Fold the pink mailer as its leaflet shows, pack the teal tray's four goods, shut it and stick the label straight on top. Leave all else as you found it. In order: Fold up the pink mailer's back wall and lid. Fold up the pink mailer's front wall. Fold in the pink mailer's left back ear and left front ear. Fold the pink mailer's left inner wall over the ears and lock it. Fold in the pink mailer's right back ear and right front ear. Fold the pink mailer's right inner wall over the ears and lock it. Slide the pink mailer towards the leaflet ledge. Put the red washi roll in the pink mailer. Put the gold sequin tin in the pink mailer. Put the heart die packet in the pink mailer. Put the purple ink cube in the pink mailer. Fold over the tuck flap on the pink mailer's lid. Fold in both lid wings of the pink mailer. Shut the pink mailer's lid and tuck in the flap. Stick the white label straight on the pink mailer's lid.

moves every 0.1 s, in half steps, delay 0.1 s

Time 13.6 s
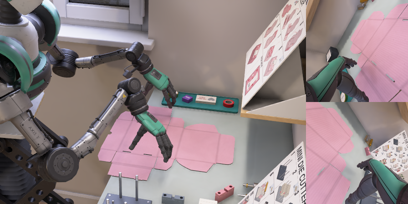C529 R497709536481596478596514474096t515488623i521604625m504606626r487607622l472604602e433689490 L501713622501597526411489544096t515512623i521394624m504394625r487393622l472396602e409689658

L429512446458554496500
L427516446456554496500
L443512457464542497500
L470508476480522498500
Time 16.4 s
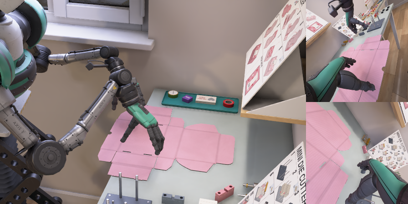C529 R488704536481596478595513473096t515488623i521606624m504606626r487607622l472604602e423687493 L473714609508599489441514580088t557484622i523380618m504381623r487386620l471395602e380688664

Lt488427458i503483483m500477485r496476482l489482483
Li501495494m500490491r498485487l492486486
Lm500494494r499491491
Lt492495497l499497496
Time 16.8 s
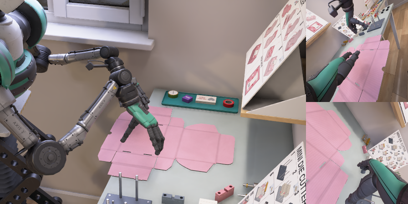C529 R488704536481596478595513473096t515488623i521606624m504606626r487607622l472604602e423687492 L473714609508599489441514580031t560399576i527357597m504350606r483358601l461380589e381688664

R502498498508502499500 L489508502498504500500
R505492493533506500500 L460534509492516497500m500499498r500499499
R511488486555510499500 L430562516489528494500m500499498
R511488482567514500500 L415576522485534491500
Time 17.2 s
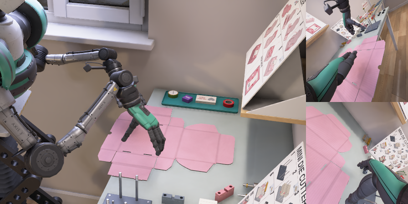C529 R489703536480598498595519473096t515488623i521606624m504606626r487607622l472604602e420689491 L466720610509598484450519585029t555396574i527357597m504348604r482355597l461379588e373686665

R513488482569514498500 L418580514487530492500m500499498
R513490482569514498500 L439588491493518495500m500498497
R515492482567514500500 L460588475
R513494484567514500500 L484568477500502500500m500497497
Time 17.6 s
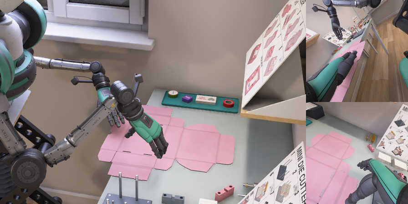C529 R491701534482590540593529476096t515488623i521606624m504606626r487607622l472604602e412694490 L453735610510597476463526589028t555396574i527357597m504349605r482355597l461379588e363685664

R513494486569514498500e454520498 L497544491
R513496486569514498500e454516494 L504532499m500497496
R513496486569514500500e457514501 L502530500
R512496488569514500500e459514503 L504532499m500499499
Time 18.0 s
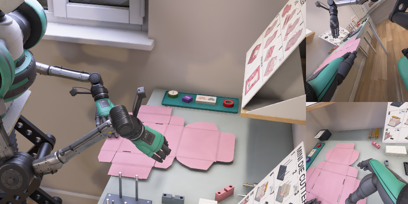C529 R495699533488562578591539483096t515488623i521606624m504606626r487607622l472604602e403698490 L452744608511596476464527589031t555396574i527357597m504345600r482354596l461379588e362688660

R512498490569514500500e460512495 L504530499m500501501
R512500492567514500500e462510495 Lm500502502r500502502
R515504495562518507500e472506499 L502506500r500502502l499498497
R528518505542524528500e495502505 Lr499502502
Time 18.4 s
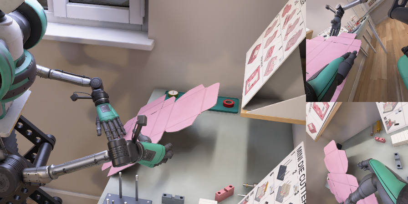C529 R497697532496519598590544495096t515488623i521606624m504606626r487607622l472604602e395700490 L453749608511596476464526589030t555396574i527357597m504346602r483355597l461379588e363689658

R540534513522528550500 Ll499498498
R549542521511530563500e537490496 Ll499498497
R551544521509530565500e544484491 Ll499498497
R549544519507530564500 Ll500499498
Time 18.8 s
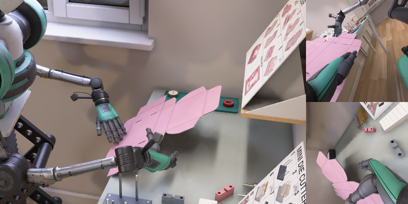C529 R506703535512504599568573488096t515488623i521606624m504606626r487607622l472604602e397700491 L453749608511596476464526589030t555396574i527357597m504347602r483355597l460377586e363689659

R543536522508524556500 Lr498502502l501500500
R532522538508514534500e541488511
R522508550508502514500e528490505 Ll500500501
R515502555508498501500e521492506 Lr498502503
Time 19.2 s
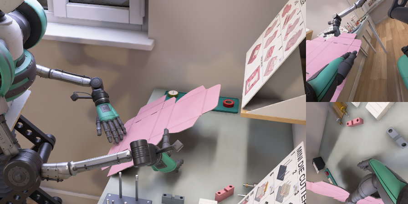C529 R514709541524504597540591486096t515488623i521606624m504606626r487607622l472604602e407697492 L453749608511596476464526589030t555396574i527357597m504347602r483355597l461377585e363689659

R514500557508496499500e521492510
R514500559508496499500e521490506 Lr497502503
R514500549508496499500e522490502 L500494498r497501501
R507500528e512494500 L503474496r498503503
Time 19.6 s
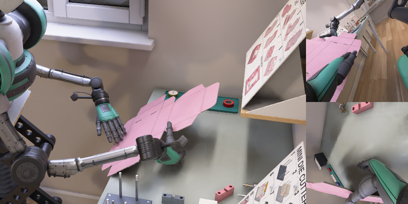C529 R517709553521498598540591494096t515488623i521606624m504606626r487607622l472604602e412694494 L453748608511596476464526589030t555396574i527357597m504347602r482356599l460377585e363689659

Re504498499 L505454495r498501501
R500498500 L505442493r498499498
L509446485498494502500r499497496
L524464470494476499500r500497496e490514476
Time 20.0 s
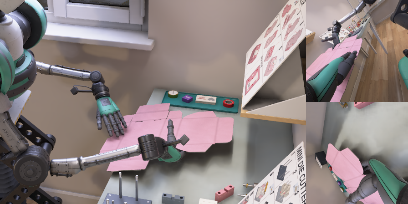C529 R518709554521497598540591494096t515488623i521606624m504606626r487607622l472604602e413694493 L454740607511597476463526589030t555396574i527357597m504347602r481359602l460377585e363688661

L541484450491456494500r501496495
L554498432489438492500r501496495
L554506432488438490500
L534516455491460492500
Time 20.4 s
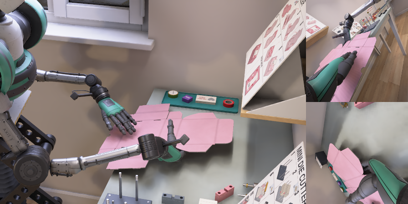C529 R518709555521497598540591494096t515488623i521606624m504606626r487607622l472604602e413694494 L463737597521595475438532572030t555396574i527357597m504347602r482358602l460377585e360693652

L511528484r500497496
L500534500
R500500502 L500534502r500497496
L500534500r500498496e503502494
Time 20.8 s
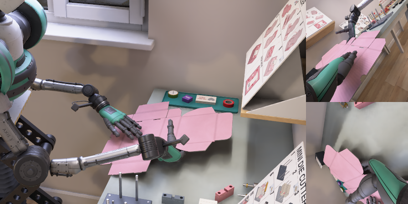C529 R518709555521497598540591494096t515488623i521606624m504606626r487607622l472604602e413694494 L466742593527593475431536563030t555396574i527357597m504346602r482356599l460377585e358696643

L498534500r500499498e503504492
L498526500m500502503r500504503
Lr500502501
Ri501499501 Lm500504505r500504504
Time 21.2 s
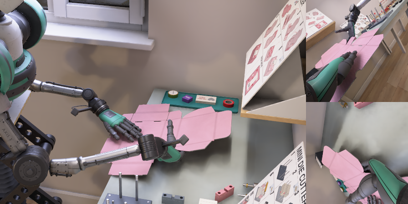C529 R517709555520497598541591495096t515488623i521607624m504606626r487607622l472605602e413694494 L466745593530592474432539562032t555396574i527356596m504343598r483353595l460377585e358696642

Ri501498501 Lm500505506r500505504
Lm500506507r499505504
R500498500498500498500 Li500502502m500506507r499503501
R491490505493490481500 Lm500507507r499502500
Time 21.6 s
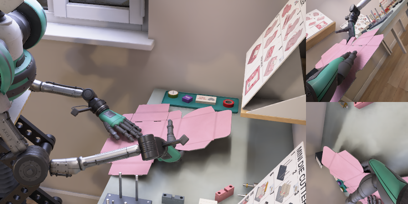C529 R517709554521497598541591495096t515488623i521606624m504606626r487607622l472605602e413694494 L466745593530592474432540562031t555396574i527356596m504344599r482353595l460377585e358696642

R482480511486478461500 Lm500507508r499502499
R475474516483470448500 Lr499503501l500502502
R471472517483468446500 Li500502503m500507508r499503503
R463482512487464449500 Lm501509510r500503504l500501501
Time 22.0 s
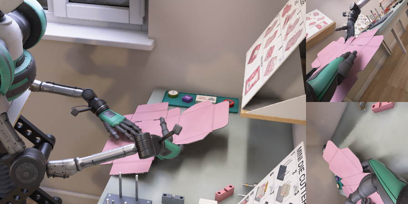C529 R512705557503503600568573495096t515488623i521607624m504606626r487607622l472605602e410695491 L466745593530592474432540562032t555396574i527356596m504342596r482353591l460377585e358696642

R458492509494460454500i500498501 Li500503503r500503505l500500499
R468500507497468469500 L498518500m501511513r500504506
R485502503i499496501 Li500503503m501512514r500505507
Lm501513514r500505507l500501501
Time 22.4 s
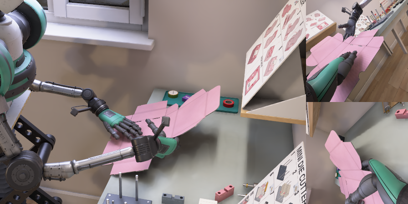C529 R506704557485508599582556508096t515488623i521608623m504606626r487607622l472604602e409695489 L466744593531591474433541562032t555396574i527356596m504342596r482352592l460377584e357696643

Ri500495502 Li500503504m501512513r500505507l500500501
Lm501513514r500506508
Ri500494502 Lm501512513r500507509
L496512499m501513514
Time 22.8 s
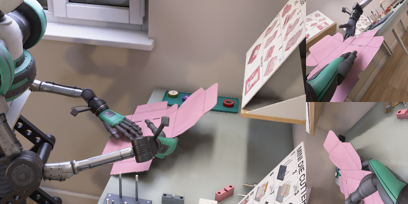C529 R505704557485508599582556508096t515488623i521607624m504606626r487607622l472604602e409695489 L467744593531591473433541561031t555396574i527357597m504344598r482353594l460377585e357696643

Ri501495502 L496498499i500502502m501513514r500505507
L496486499m501514514r500507507
L498474500i500500499m501514514r500505505
L500468498502500513500i500498498r500504504
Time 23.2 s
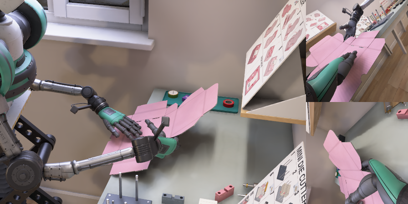C529 R505704557485508599582556508096t515488623i521603625m504606626r487607622l472604602e409695489 L466740593529592474432539562027t555396574i527359599m505350606r482358601l460377585e357696643

L507468493495494517500i500498498m501509508r500502502
Ri500500499 L514476490493490519500m500505504r500497497
Ri500501499 L522488490494492513500r500496496
Ri500502499 L519506493497496508500m498497498r500496496
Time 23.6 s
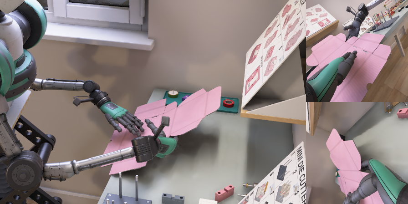C529 R505704558485508598582557508096t515488623i521602625m504606626r487607622l472604602e409695489 L467736591522593472426535558024t555396574i527357597m506358613r482358600l460377585e359697640

Ri500501500 L513524496m498496497
Ri500499501 L506536499m497496497e508504489
Ri500497501 L502540500m496498498
Ri500495501 L502542500m496502502
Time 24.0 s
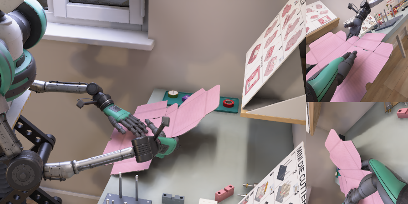C529 R505704558485508598582557508096t515488623i521606624m504606626r487607622l472604602e409695489 L470739591522593470426536557028t555396574i527357597m507349604r482354597l460377585e362699639

Ri500495501 L502546498m495502502r500501500
Ri500494502 L502542498r500503504
Ri501492503 Lm494506506
Ri501491503 Lm494507507r500504505
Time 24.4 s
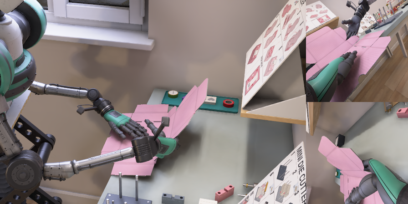C529 R505704558485508598582557508096t515488623i520605624m504606626r487607622l472605602e409695489 L470744590524592470426538556031t555396574i527356597m506344599r482352593l460375583e362699638

Ri501492502 Lm494507507l500502502
Lm495506507
Lm495506507r501505505
R498500502500498498500 L498512502r501505506
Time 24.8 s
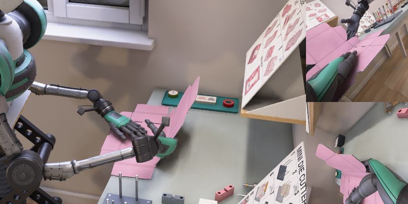C529 R505704558485508598582557508096t515488623i521600626m504606626r487607622l472605602e409695489 L471745590523592470426537557030t555396574i527356597m504346600r482353595l460376584e362699638

R487502506496478485500 Lm496507508r501505506l500502502
R474506510491456468500 L498512502
R466512510487448457500i500495501 Lr502506506
R462518508487452457500 Lr502506506
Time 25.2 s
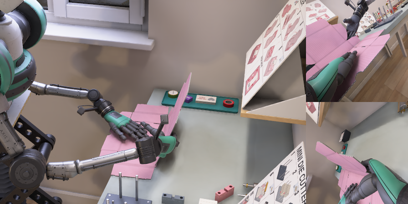C529 R501705558468515594586545522096t515488623i522600626m504606626r487607622l472605602e411694489 L471745590524592470426537557030t555396574i527357597m504346601r482354596l460377585e362699638

R461520505487458457500 Lr502506506l501502502
R463520504487460457500i499495501 Lm496506506r501506507
R467522500489460457500
R472524497493460458500i498495501
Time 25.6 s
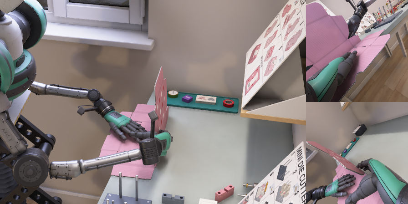C529 R493709559450535580587522545096t515488623i522598626m504606626r487607622l472605602e414692489 L471745590524592470426537557030t555396574i527357597m504346602r482354596l460378585e362699638

R477524494493460458500i498495501 Lm496507507
R479524494489462457500 Ll500501502
R483524495488460455500 Lm497507507r502507507
R485526495486456455500 Ll500502502
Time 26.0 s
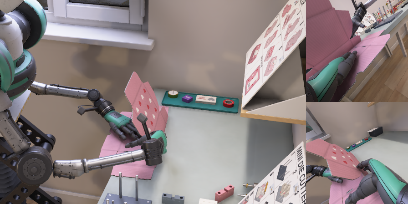C529 R488716557445558560573498569096t515488623i521597626m504606626r487607622l472604602e417690489 L471745590524592470426537557030t555396574i527357597m504347602r482355597l460377585e362699638

R491524494484454454500i499496501
R493524495480454454500 Ll500501501
R497520495479460458500i499497501 Lr501507508l500501502
R498518498480466466500
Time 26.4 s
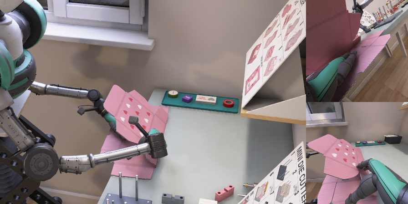C529 R487720555451578539549488586096t515488623i521599626m504606626r487607622l472605602e421688489 L471745590524592470426537557029t555396574i527357597m504347602r483355597l460378585e362699638

R498514500485480479500i499495501 Ll500501501
R496514501 Ll500502502
R496514501494498501500i499495501
Rm500499500 Lm498506507l500501501
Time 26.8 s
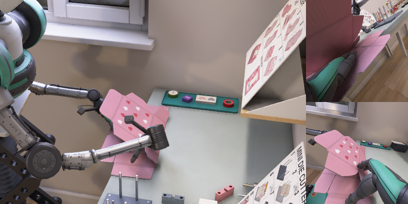C529 R487721554458586528537488592096t515488623i521602625m504607625r487607622l472605602e423686489 L471744590524592470426537556029t555396574i527357597m504347602r482355597l460378586e362699638

Lr502507507
R495514503i498493501 Ll500501500
Lm498505506
Rm499498500 Lm498506506
Ri499492502 Lm498508508l500502502
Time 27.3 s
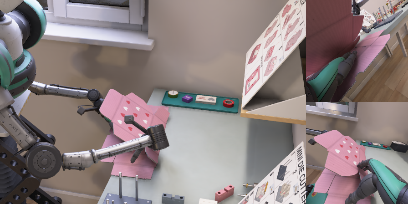C529 R487721554458586528537488592096t515488623i521602625m504607625r487607622l472605602e423686489 L471745590524592470426537556030t555396574i527357597m504346602r482355597l460378585e362699638

Ri499491502m500498501 Ll500501502
Ri499490503 Lm498505505
Lm498505505r501507507
Ri499490502 Ll500500501
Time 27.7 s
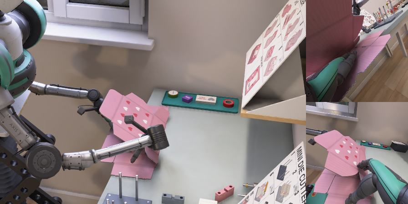C529 R487721554458586529537488592096t515488623i521602625m504607625r487607622l472605602e423686489 L471744590524592470426537556029t555396574i527357597m504347602r483355597l460378586e362699638

Ll499500500
Lm498506506r501507508
Ll500501500
hold
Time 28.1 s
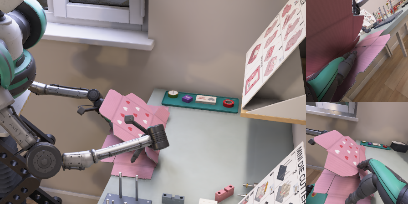C529 R487721554458586529537488592096t515488623i521601625m504606625r487607622l472605602e423686489 L471744590524592470426537556029t555396574i527357597m504347602r483355597l460378586e362699638

Ri499490502 Lr501507507
Lm499505505l500499498
Ll500499498
Ll500499498
Ll499499498
Ll499499497
Ll499499497
Ll500499497
Lm498506506l499499496
Ll499498495
hold
Rm500499500 Lm498506507r500508508l500501501
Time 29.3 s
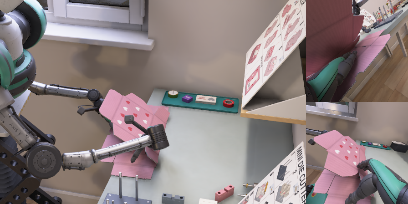C529 R487721554458586529537488592096t515488623i521601625m504606625r487607622l472605602e423686489 L471745590524592470426537556030t555396574i527357597m504347601r483355597l460377583e362699638

Ll501502504
Ll501502504
hold
Ll500500501
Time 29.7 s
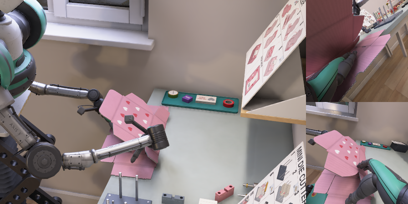C529 R487721554458586529537488592096t515488623i521601625m504606625r487607622l472605602e423686489 L471745590524592470426537556030t555396574i527357597m504346602r482355597l460377585e362699638

hold
Lr500508508
Ll500501501
Ll500502502
Rm500500501 Lm499506506l500501501
Lr501508509l500500499
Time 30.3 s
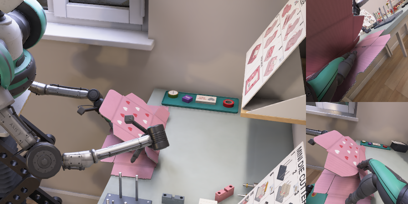C529 R487721554458586529537488592096t515488623i521601625m504606625r487607622l472605602e423686489 L471744590524592470426537556029t555396574i527357597m504347602r482355597l460377586e362699638

Lm499506506
hold
Lr500508508
hold
Rm501499500 Ll500500501
hold
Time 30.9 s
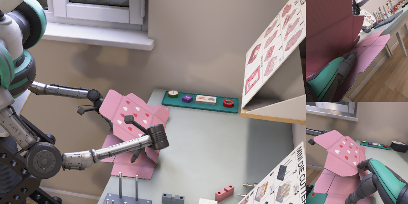C529 R487721554458586529537488592096t515488623i521601625m504607626r487607622l472605602e423686489 L471745590524592470426537556029t555396574i527357597m504347602r482355597l460377584e362699638

R496512501498504510500
R498506502508518526500
R500500502513534539500m500499500 Ll500500499
R501492504514546547500
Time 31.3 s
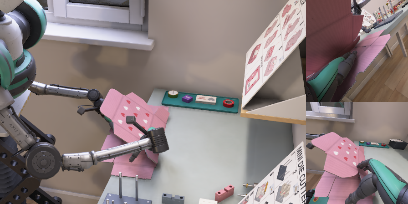C529 R487720555453581536545487588096t515488623i521599626m505606626r487607622l472605602e423686489 L471745590524592470426537556029t555396574i527357597m504347602r482355597l460377585e362699638

R507482507509552550500m499500500 Lr500509508l500501500
R512476510505554552500m500501500 Ll500500501
R516474511502552549500i500497501
R520476512500548547500 Lr500510510
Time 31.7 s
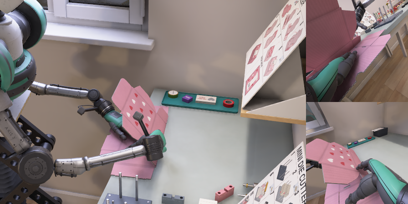C529 R488716557446560558575503566096t515488623i520592627m504606626r487607622l472605602e417690489 L471745590524592470426537556029t555396574i527357597m504347602r482355597l460376585e362699638

R525478510500544547500i500501500 Ll500500499
R531478509500540545500i500504499 Ll500499499
R533482506505538543500i500505499 Lr500509510l500501500
R533486500511538541500i501507498 Ll500501501
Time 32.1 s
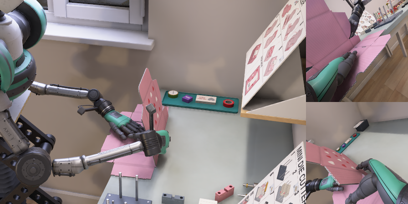C529 R493711559449544574586529542096t515488623i520594627m504606626r487607622l472605602e416691488 L471744590524592470426537556029t555396574i527357597m504347602r482355597l460376584e362699638

R531492497512536535500i501509498 L496504501r500509509
R527490497511530528500i501508498 L496482501503500509500m499505506r500508509
R523488498506522521500i500505499 L503456505509510508500r500508508
L516432511521528508500r501508507
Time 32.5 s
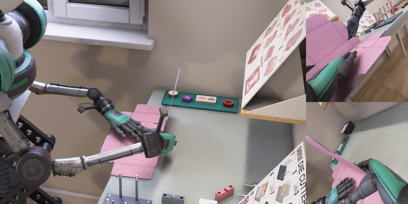C529 R500708559460527588585546525096t515488623i521605625m504606626r487607622l472605602e416691490 L470742590522593471426535557028t555396574i527357597m504350606r482359603l460377585e362699638

L527416517532544506500m501497496r501501501e596496557
R500502500500500500500i500501500 L531414520536552504500m501495495r500494494e615488561
L531414518536554504500m501496495r500493493e623478554
L531414518534554504500r500495494e626468544
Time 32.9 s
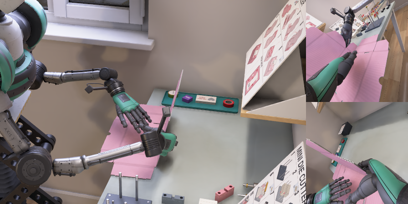C529 R500707559461525589584549523096t515488623i521605624m504606626r487607622l472605602e416692490 L476724595512599489450516585030t555396574i527357597m504347602r483359602l460377585e384697651

L524428516528544503500m500498497r500496496
L512460510516524503500m500497497
hold
Lm500498497
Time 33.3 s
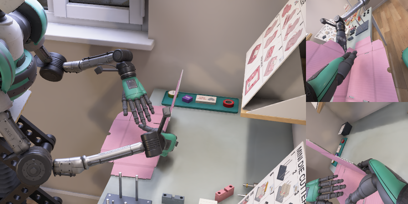C529 R501707559461525589584549523096t515488623i521605625m504606626r487607622l472605602e416692490 L479715598509600500468503595029t555396574i527357597m505347603r483355598l460377585e397692654

hold
Lm500501500
Lm500501501
L494514497494492499500
